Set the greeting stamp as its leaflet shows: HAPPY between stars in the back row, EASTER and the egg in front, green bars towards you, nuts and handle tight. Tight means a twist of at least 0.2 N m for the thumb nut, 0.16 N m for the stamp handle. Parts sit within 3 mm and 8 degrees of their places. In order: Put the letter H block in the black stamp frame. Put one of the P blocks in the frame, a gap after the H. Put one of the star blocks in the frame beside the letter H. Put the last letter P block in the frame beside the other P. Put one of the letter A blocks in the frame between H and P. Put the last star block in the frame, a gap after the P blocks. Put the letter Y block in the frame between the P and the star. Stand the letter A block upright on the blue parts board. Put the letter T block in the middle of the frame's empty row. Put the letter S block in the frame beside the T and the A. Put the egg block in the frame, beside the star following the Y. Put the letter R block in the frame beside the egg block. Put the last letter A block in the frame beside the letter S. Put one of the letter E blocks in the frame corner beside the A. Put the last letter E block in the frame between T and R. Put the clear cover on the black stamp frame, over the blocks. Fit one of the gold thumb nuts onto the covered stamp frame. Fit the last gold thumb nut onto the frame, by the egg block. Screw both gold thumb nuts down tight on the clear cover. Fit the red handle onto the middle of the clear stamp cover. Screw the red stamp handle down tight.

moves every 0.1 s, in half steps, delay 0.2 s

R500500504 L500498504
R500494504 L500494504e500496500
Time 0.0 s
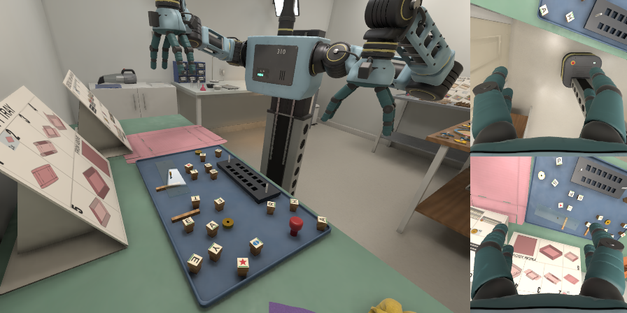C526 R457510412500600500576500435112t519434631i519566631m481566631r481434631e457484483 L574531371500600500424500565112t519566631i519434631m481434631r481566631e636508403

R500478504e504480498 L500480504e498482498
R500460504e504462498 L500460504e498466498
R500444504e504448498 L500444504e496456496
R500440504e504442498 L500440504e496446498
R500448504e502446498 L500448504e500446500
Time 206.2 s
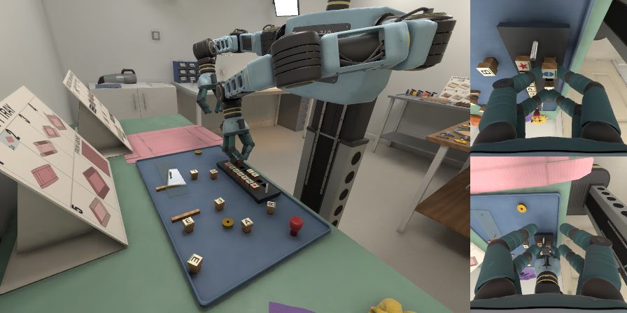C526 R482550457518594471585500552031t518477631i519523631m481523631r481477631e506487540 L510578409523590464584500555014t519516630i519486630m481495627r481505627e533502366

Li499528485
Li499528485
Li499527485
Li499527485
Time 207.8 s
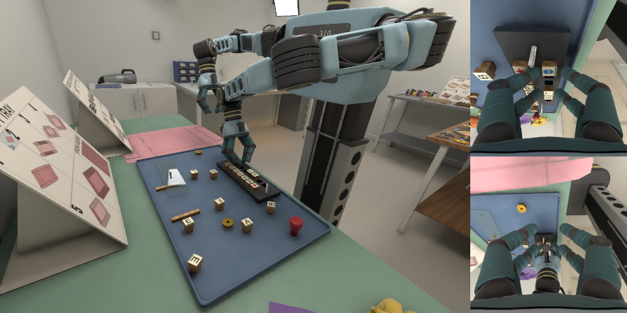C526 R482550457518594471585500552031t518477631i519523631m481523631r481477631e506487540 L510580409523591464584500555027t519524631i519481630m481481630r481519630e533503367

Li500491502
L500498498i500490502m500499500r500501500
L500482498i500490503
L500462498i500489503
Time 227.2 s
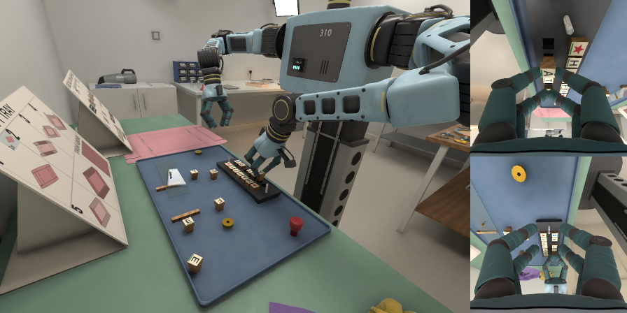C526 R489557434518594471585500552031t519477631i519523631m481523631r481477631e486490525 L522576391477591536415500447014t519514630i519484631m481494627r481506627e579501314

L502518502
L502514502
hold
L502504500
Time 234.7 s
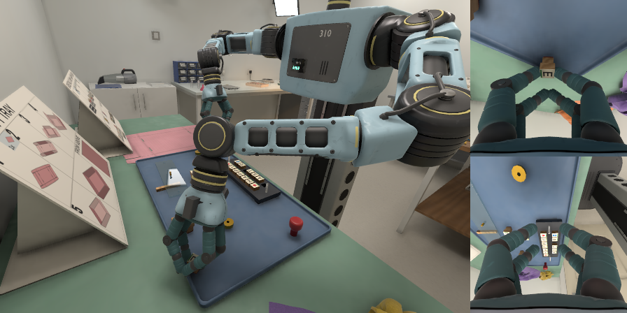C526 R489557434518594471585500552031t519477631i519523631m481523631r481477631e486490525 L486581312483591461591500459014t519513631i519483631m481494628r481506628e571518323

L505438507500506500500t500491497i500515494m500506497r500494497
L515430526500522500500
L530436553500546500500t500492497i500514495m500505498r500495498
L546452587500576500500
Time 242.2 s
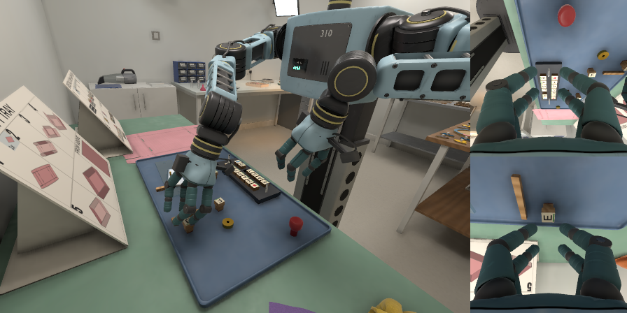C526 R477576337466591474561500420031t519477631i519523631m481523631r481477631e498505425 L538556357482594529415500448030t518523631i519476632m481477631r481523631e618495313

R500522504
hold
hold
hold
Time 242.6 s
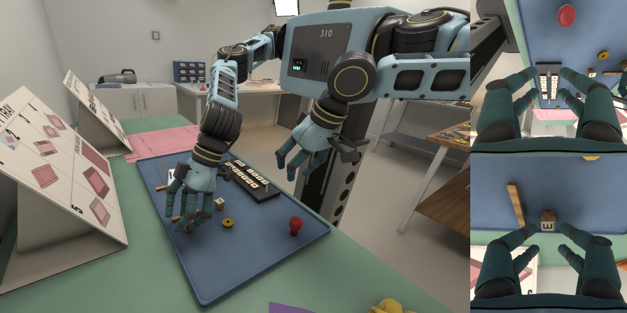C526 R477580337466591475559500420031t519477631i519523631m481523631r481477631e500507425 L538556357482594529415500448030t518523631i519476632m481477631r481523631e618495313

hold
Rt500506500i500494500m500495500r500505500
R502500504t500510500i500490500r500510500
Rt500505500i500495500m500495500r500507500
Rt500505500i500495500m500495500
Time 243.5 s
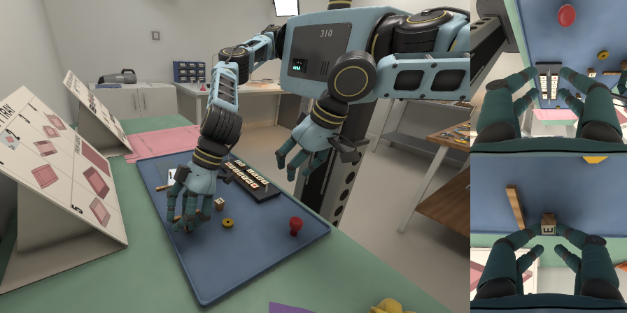C526 R477581337466591475559500419018t519483631i519517631m481516631r481485631e501508424 L538556357482594529415500448030t518523631i519476632m481477631r481523631e618495313

Ri500466480
Rm500478486r500522486
Rt500521490i500467481m500479487r500521487
Rm500480487
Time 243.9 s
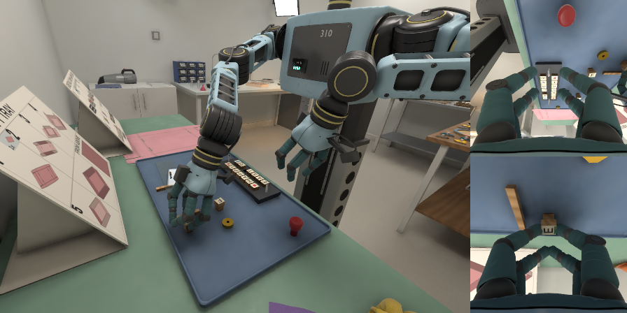C526 R477581337466591475559500420014t519486630i519515630m481506627r481496626e501508424 L538556357482594529415500448030t518523631i519476632m481477631r481523631e618495313

Ri500468482m500480488r500520488
hold
Rt500520490i500469482m500481488r500519488
Rt500520491i500469483
R500496504
R500482504m500481489
R501464506
R505442509500496500500
R510428521500488500500
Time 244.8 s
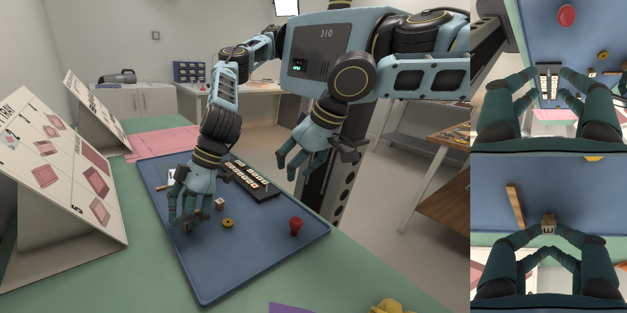C526 R477580337466591475559500419014t519486630i519515630m481506627r481496627e501508424 L538556357482594529415500448030t518523631i519476632m481477631r481523631e618495313

R530430549500466500500t500519491i500470483r500518489
R550444583500442500500e394452597
R572466619500418500500e390458626
R587482645502402498500e400460642
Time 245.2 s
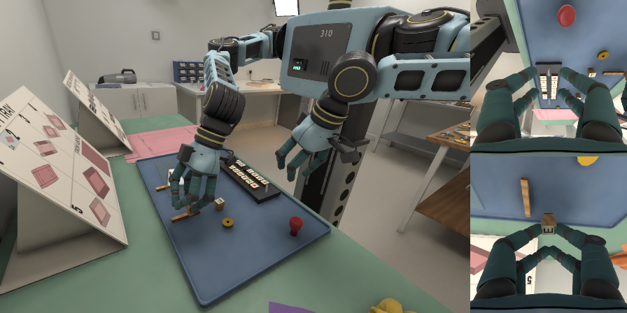C526 R479570341468590471567500426014t519486630i519515630m481506627r481496627e493502429 L538556357482594529415500448030t518523631i519476632m481477631r481523631e618495313

R599494660502394498500
R606498665504390498500
R608500669504388498500
R608500667504386498500e469476630 L502500502
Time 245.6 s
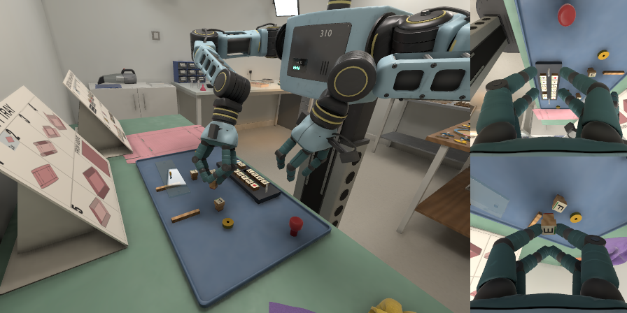C526 R492567362485590459595501468014t519486630i519515630m481506627r481496627e476496450 L538556357482594529415500448030t518523631i519476632m481477631r481523631e619495313

R601504659502392498500e480474619
R591508646502402498500e489480600
R572524615502424498500e496494569
R549536577502448498500e498504538
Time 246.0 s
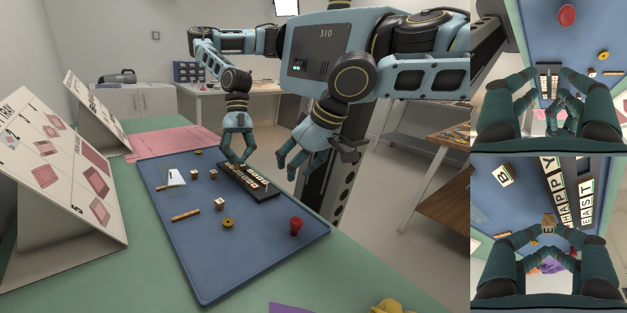C526 R509567387510590459596502527014t519486630i519515630m481506627r481496627e469492471 L538557357482594529415500448030t518523631i519476632m481477631r481523631e619495313

R527544543
R514540520502486498500
R505528509
hold
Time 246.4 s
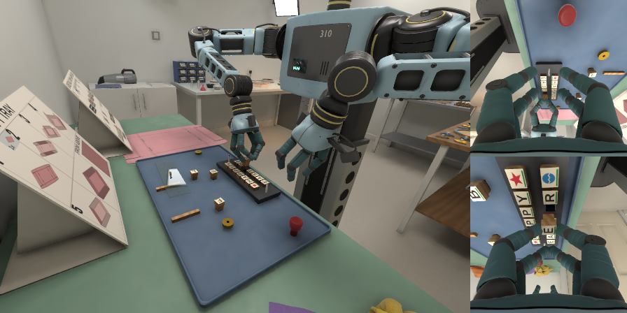C526 R516573399522591463585501553014t519486630i519515630m481506627r481496627e469492480 L538557357482594529415500448030t518523631i519476632m481477631r481523631e619496313

hold
hold
R502500502
hold
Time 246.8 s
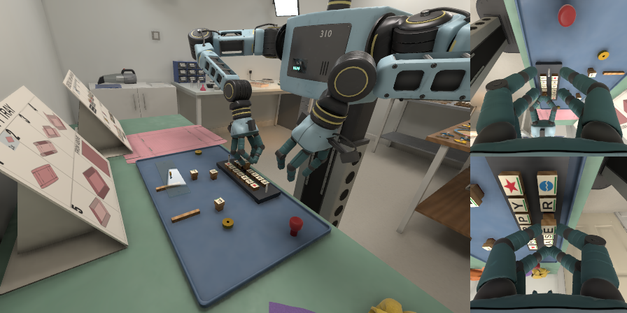C526 R517575400523591464584500554014t519486630i519515630m481506627r481496627e469494480 L538557357482594529415500448030t518523631i519476632m481477631r481523631e619496313

hold
R500500502
R500504502
R500508502
R500514502
R500516502
R500518502
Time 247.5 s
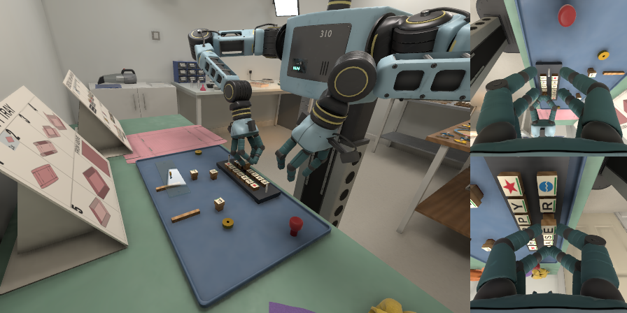C526 R517576400523591464584500554014t519486630i519515630m481506627r481496627e469494480 L538557357482594529415500448030t518523631i519476632m481477631r481523631e619496313

R500516502
R502514502
hold
R500504502
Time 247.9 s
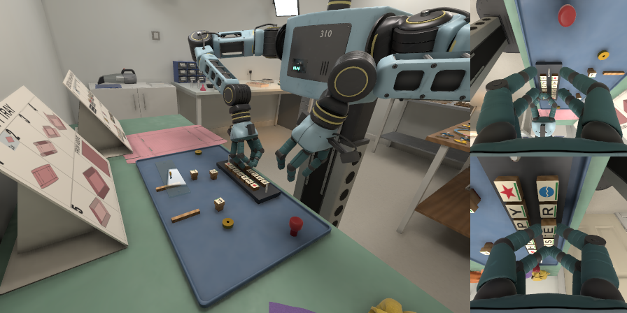C526 R517579400523591464584500554014t519486630i519515630m481506627r481496627e469496479 L538557357482594529415500448030t518523631i519476632m481477631r481523631e619496313

hold
hold
hold
hold
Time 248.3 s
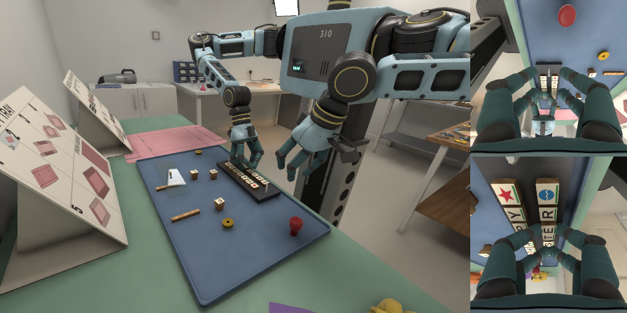C526 R517580400523591464584500554014t519486630i519515630m481506627r481496627e469497479 L538557357482594529415500448030t518523631i519476632m481477631r481523631e619496313

Rt500510497i500483493m500490495r500510495
Rt501500500i500499500m500499500r500499500
Rt500498500i500502500m500502500r500498500
R502500502t500496500i500504500m500504500r500496500
Rt500494500i500506500m500510501r500490501
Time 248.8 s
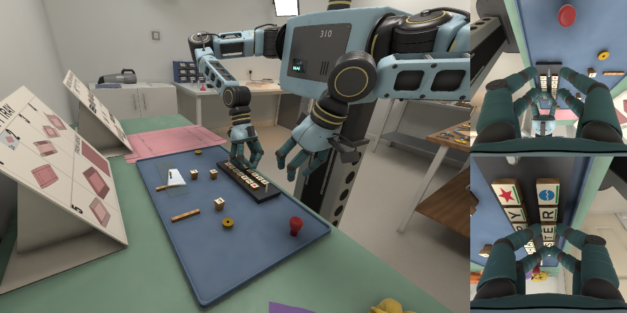C526 R517580400523591464584500554016t519484630i519516631m481507628r481494627e469497479 L538557357482594529415500448030t518523631i519476632m481477631r481523631e619496313

Rt500493501i500507500m500511503r500488503
R500500502t500496501i500504500m500511503r500488503
Rm500508502r500491502
Rt500497500r500494501
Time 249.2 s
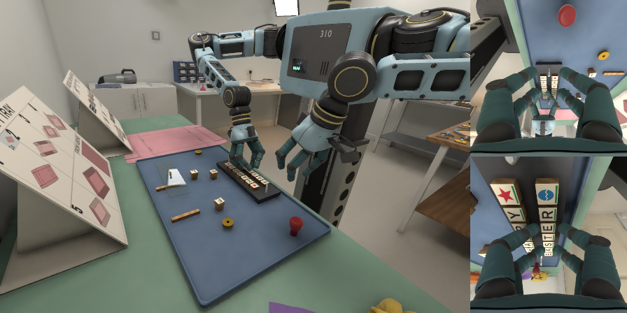C526 R517580400523591464584500554027t519479630i519523631m481516629r481485629e469497479 L538557357482594529415500448030t518523631i519476632m481477631r481523631e619496313

Rt500496501m500503501
Rr500498501
Rt500495501
R500492502m500501500
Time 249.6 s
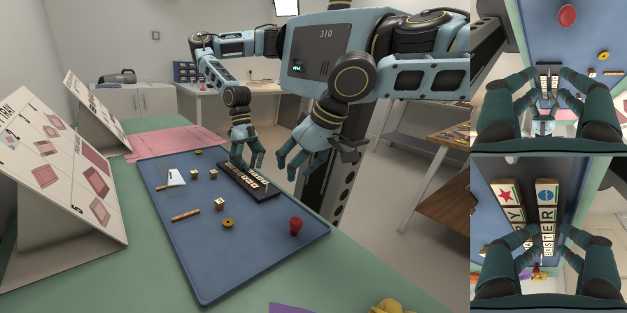C526 R517580400523591464584500554028t519479630i519523631m481522631r481478630e469497479 L538557357482594529415500448030t518523631i519476632m481477631r481523631e619496313

R500480502t500495501
R492466499t500495501
R476454499504502502500
R445458494509504505500t500499500e496454504
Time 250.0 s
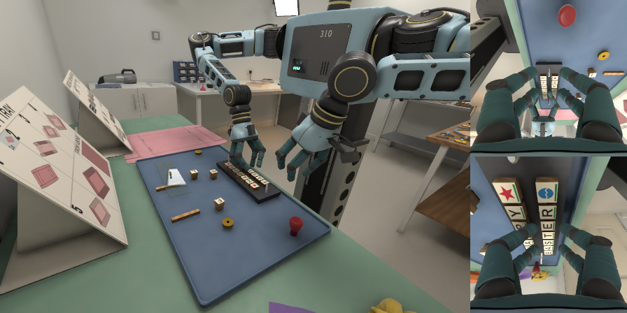C526 R517578400523591464584500554031t519477631i519523631m481523631r481477631e469497479 L538557357482594529415500448030t518523631i519476632m481477631r481523631e619496313

R404470489515506508500t500502500
R369484483519508512500t500503499
R343492480524508513500
R331496479526510515500
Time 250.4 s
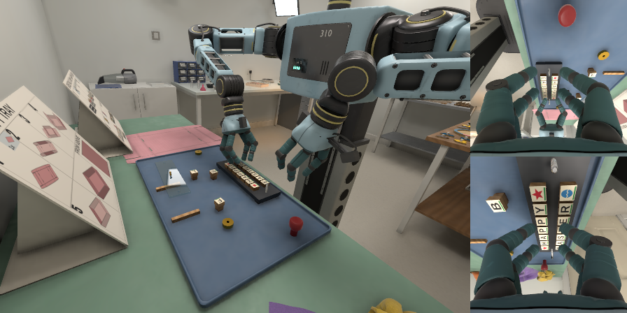C526 R507573398519593468585500552032t519475631i519523631m481523631r481477631e469491480 L538556357482594529415500448030t518523631i519476632m481477631r481523631e619495313

R324496478528510517500
R327496480528510517500
R335498481526510515500
R359506484522510514500
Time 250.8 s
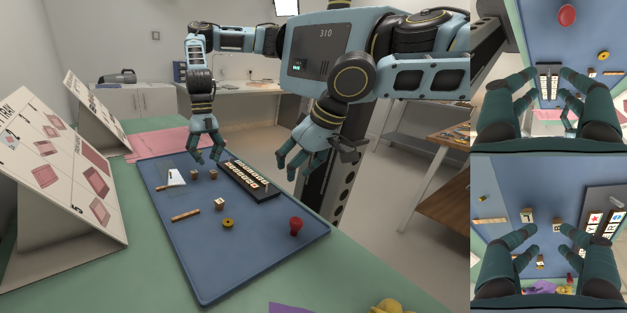C526 R480572395511598481588499548030t519477631i519523631m481523631r481477631e469488476 L538557357482594529415500448030t518523631i519476632m481477631r481523631e619495313

R396520488517508510500
R435530493511506509500
R466534498
R486530502
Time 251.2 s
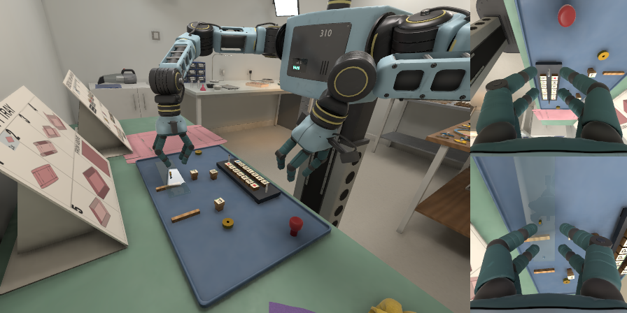C526 R458574392505600493590499544030t519477631i519523631m481523631r481477631e470490467 L538557357482594529415500448030t518523631i519476632m481477631r481523631e619495313

hold
hold
hold
hold
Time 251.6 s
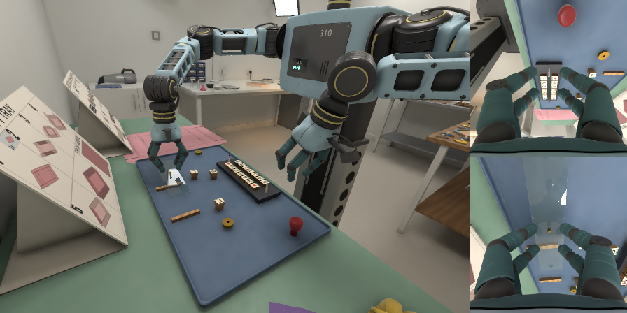C526 R455578392503600494590500543030t519477631i519523631m481523631r481477631e471493464 L538557357482594529415500448030t518523631i519476632m481477631r481523631e619495313

hold
Rt500493500i500506500m500507500r500493500
R502500502t500492500i500508500m500508500r500492500
hold
hold
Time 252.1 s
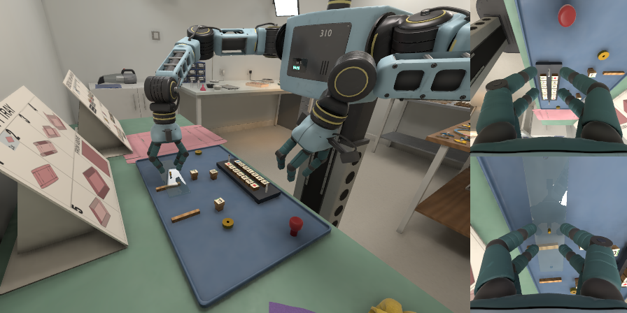C526 R455578392502600494590500543036t519474631i519525631m481526631r481475631e471493464 L538557357482594529415500448030t518523631i519476632m481477631r481523631e619495313

R500502502
R502506504500496500500
R503512506500492500500
R503522506500492500500
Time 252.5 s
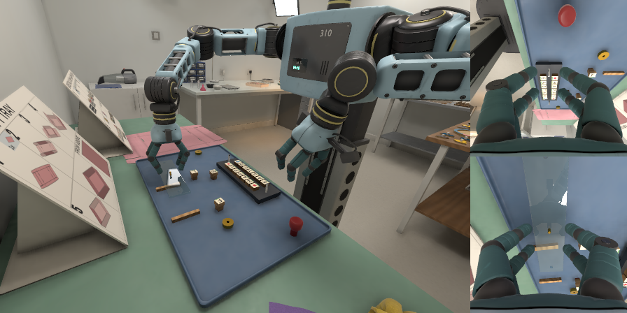C526 R455579392502600494590500543046t519469631i519531631m481531631r481469631e471493463 L538557357482594529415500448030t518523631i519476632m481477631r481523631e619495313

R502528504
R500528502
R500522502
R500514502
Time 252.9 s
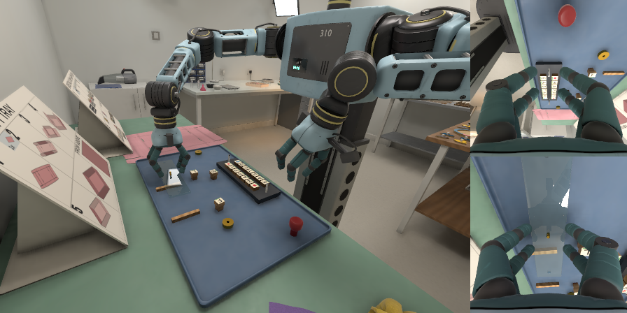C526 R455582392503600495589500546046t519469631i519531631m481531631r481469631e471495463 L538557357482594529415500448030t518523631i519476632m481477631r481523631e619495313

hold
hold
hold
hold
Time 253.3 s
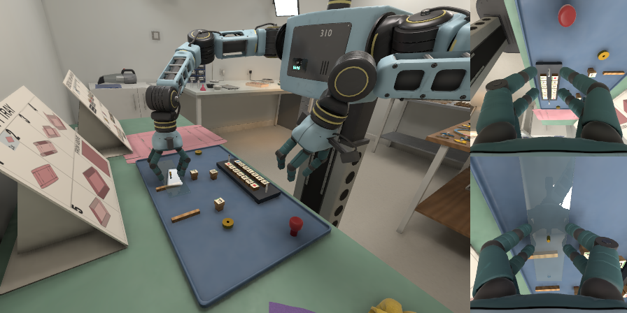C526 R455584392503600495589500546046t519469631i519531631m481531631r481469631e471496462 L538557357482594529415500448030t518523631i519476632m481477631r481523631e619495313

Rt500504500i500495500m500495500r500505500 L486498498496486498500t500495500i500506499m500505500r500496500
L467498492493468495500
Rt500504500 L433498482486436487500t500495500i500506500
R500504502t500504500i500495500m500495500r500505500 L402500473482408480500t500496500i500505500m500504500r500496500e378530486
Rt500499500i500495500m500495500r500505500 L375502464481382472500m500503500r500496500
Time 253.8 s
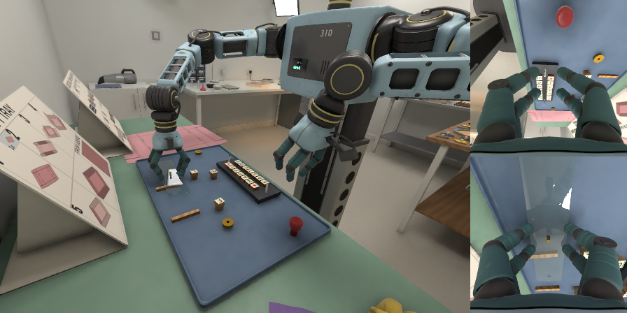C526 R455584392503600494589500546041t519472631i519529631m481529631r481472631e471496462 L536557356481595526420501440022t518519631i519480631m481481631r481520631e617496312

Rt500499500m500495500r500505500 L358508460480370468500t500496499i500505499m500505499r500496499
Ri500500501m500495500r500501500 L360524460486370467500t500499500i500501500m500501500r500498500
Rt500503500i500496499m500495499r500505499 L375544464490382469500
Rt500506499i500491498m500491498r500510498 L408566474493412477500r500500501
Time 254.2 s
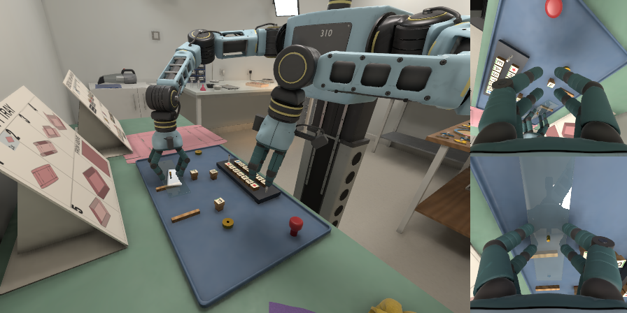C526 R455584392503600494589500546039t519472631i519527631m481527631r481473631e471496462 L517558349488599507469503405014t518515631i519485631m481485631r481516630e596501311

R500504502t500506499 L442580483496442484500
R502490504 L471586491
R502472504e496482502 L487584495498486498500
R506446503500498500500e495466509 L498570500e491522511
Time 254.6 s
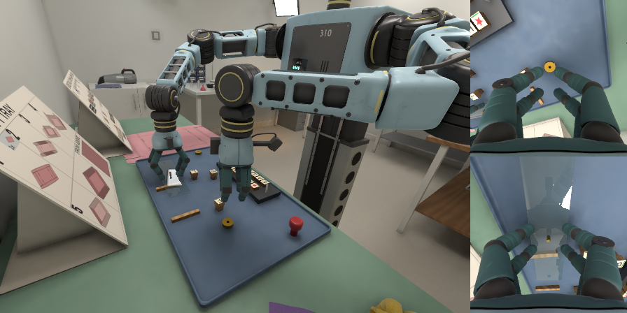C526 R455584392503600494589500546038t519473631i519527631m481527631r481473631e471496462 L503568345500600501516501401014t518515631i519485631m481485631r481516631e575507317

R518428502 L502552502
R549428504 L504530502
R581440505502496502500
R620462506504494502500
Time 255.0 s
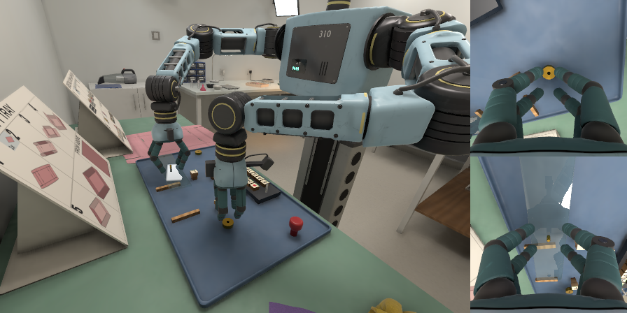C526 R457576392503600494588500547038t519473631i519527631m481527631r481473631e471492464 L502579344501600500520500402014t518515631i519485631m481484631r481516631e573511319

R646480505506494501500
R664492507506494501500
R672496508504492502500
R674498510504492502500e514484450
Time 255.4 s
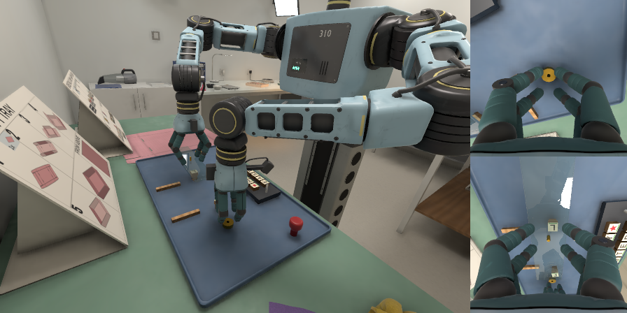C526 R474571393501600496587501549038t519473631i519527631m481527631r481473631e470485466 L502580344500600500520500402014t518515631i519485631m481484631r481516631e573511319

R670498511504492502500e521488435
R648500509504494500500e521494437
R620504508504496500500e521500441
R581510507
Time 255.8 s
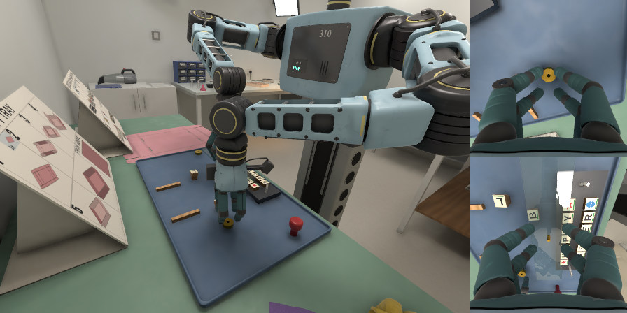C526 R501570394499600499585501552038t519473631i519527631m481527631r481473631e472482459 L502580344500600500520500402014t518515631i519485631m481484631r481516631e573512319

R547514505
R521512504500498498500
hold
hold
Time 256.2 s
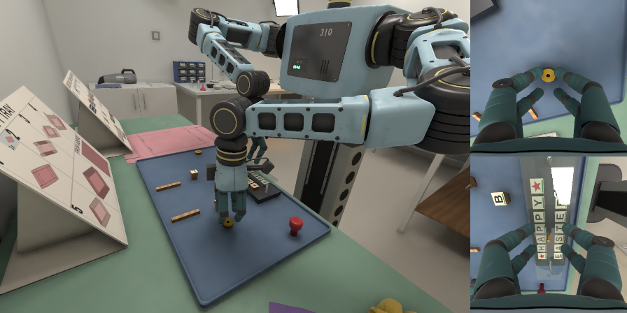C526 R514572395500600500585500553038t519473631i519527631m481527631r481473631e475482451 L502580344500600500520500402014t518515631i519485631m481484631r481516631e573511319

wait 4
R500500500
hold
hold
hold
R502500502 L502506502
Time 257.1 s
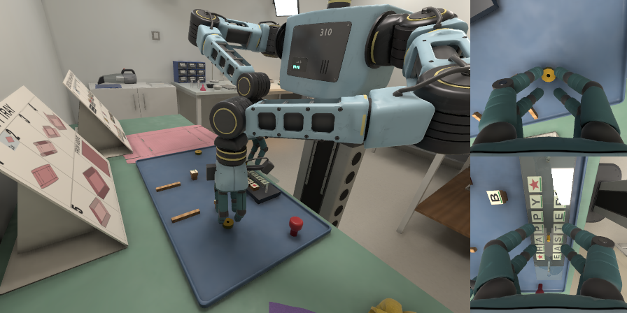C526 R514573395500600500584500554038t519473631i519527631m481527631r481473631e475483451 L502580344500600500520500402014t518515631i519485631m481484631r481516631e573511319

L502516504
R502504502 L502524504
R500506502 L500530502
R500510502 L500528502
R500512502 L500524502
